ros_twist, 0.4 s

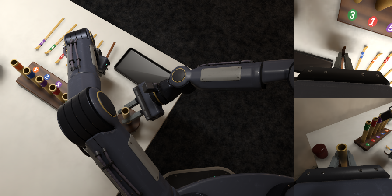R 389 323 109, -27 84 -47, 95 31 0, 24. L 585 412 40, 5 -5 -100, 47 88 -2, 9. Camera 168 269 901, 33 -3 -94, -10 -100 0

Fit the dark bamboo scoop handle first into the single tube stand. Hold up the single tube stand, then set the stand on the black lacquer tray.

right_twist: {linear: {x: 0.089, y: -0.066, z: 0.067}, angular: {x: 0.03, y: -0.02, z: -0.05}}
right_gripper: {position: 0.000}
left_twist: {linear: {x: -0.031, y: -0.048, z: 0.130}, angular: {x: -0.38, y: 0.31, z: 0.49}}
left_gripper: {position: 0.006}
